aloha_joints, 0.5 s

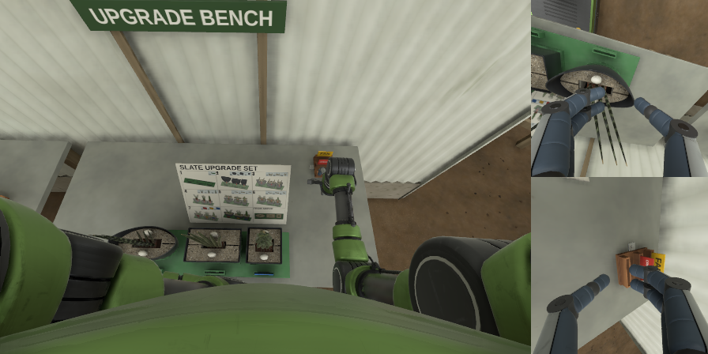R joints 2 -2 91 0 -95 -3, 510 -233 108, 55 1 -83, 83 0 55, 27, tips 0 -22 145, 12 22 147, -12 22 147. L joints 81 -26 136 -4 -69 -157, 145 501 263, 18 4 -98, -16 99 1, 40, tips 0 29 146, 12 -28 146, -12 -28 147. Torso joints 811. Base. Camera 93 1 995, 43 1 -90, 2 -100 0
[1.406, -0.449, 2.375, -0.076, -1.203, -2.745, 0.32, 0.000, 0.029, 0.146, 0.012, -0.028, 0.146, -0.012, -0.028, 0.147, 0.041, -0.042, 1.596, 0.005, -1.664, -0.044, 0.22, 0.000, -0.022, 0.145, 0.012, 0.022, 0.147, -0.012, 0.022, 0.147, 0.811, 0.000, 0.000, 0.000]

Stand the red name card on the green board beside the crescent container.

[1.403, -0.449, 2.374, -0.078, -1.204, -2.742, 0.32, 0.000, 0.028, 0.146, 0.012, -0.029, 0.146, -0.012, -0.029, 0.147, 0.082, 0.123, 1.409, -0.004, -1.641, -0.081, 0.22, 0.000, -0.022, 0.145, 0.012, 0.022, 0.147, -0.012, 0.023, 0.147, 0.811, 0.000, 0.000, 0.000]
